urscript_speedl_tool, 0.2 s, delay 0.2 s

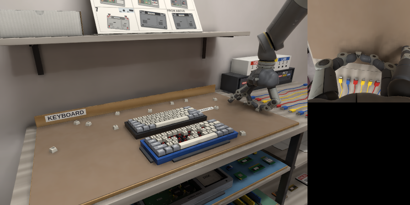R 448 325 790, 0 100 0, -54 0 84, 8, tips 0 -18 158, 30 120 161, 0 14 160, -30 120 161. Base. Camera 352, -1 35 94, 100 2 0

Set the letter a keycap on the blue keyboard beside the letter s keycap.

speedl(in_tool([0.256, 0.011, -0.059, -0.01, 0.00, -0.73]), a=5)
rq_move(255)
set_thumb([0.000, 0.000, 0.000])
set_index([0.000, -0.005, 0.003])
set_middle([0.000, 0.000, 0.000])
set_ring([0.000, -0.028, 0.015])
set_base([0.000, 0.000, 0.00])
